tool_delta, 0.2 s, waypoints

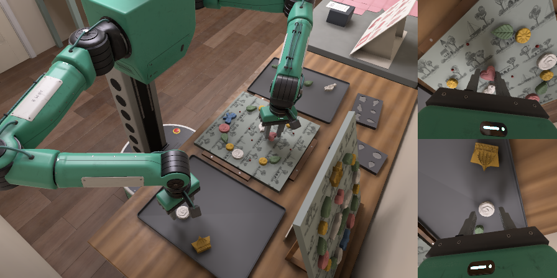R -81 771 367, 0 100 0, -75 0 -67, 53. L 223 764 646, 0 100 0, -99 0 -15, 34. Base. Camera 810, 0 77 63, 100 0 0

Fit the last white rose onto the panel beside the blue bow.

R500499512500500499500 L500500509500500500467 B500500500
